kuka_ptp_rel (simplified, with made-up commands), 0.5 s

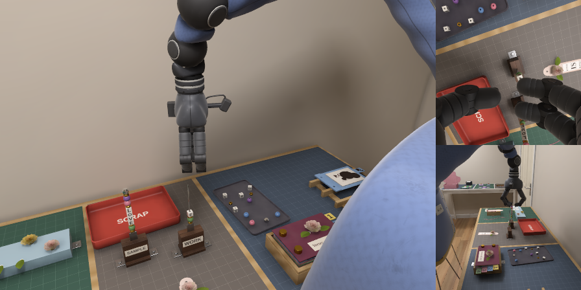R joints 130 14 -105 120 -67 32 42, 552 82 238, -1 -1 -100, -90 43 1, 16, tips 0 -20 159, 15 19 160, -15 18 160. Torso joints 598. Camera -29 330 609, 78 -42 -46, -48 -88 -1

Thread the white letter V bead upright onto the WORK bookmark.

PTP_REL {A1 -4.15, A2 5.78, A3 -5.25, A4 3.06, A5 0.68, A6 -7.07, A7 -2.70}
GRIP(15.8)
